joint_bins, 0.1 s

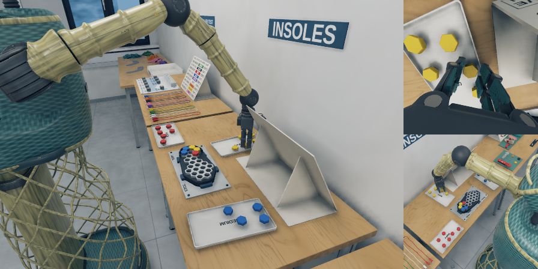R joints 111 -13 -7 77 19 -36 28, 863 -137 39, -1 0 -100, -56 -83 1, 35. Torso joints 807. Base. Camera 329 -1034 641, 28 84 -47, 94 -34 -4

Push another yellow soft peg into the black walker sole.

128 128 128 128 128 128 128 41 128 128 128 128
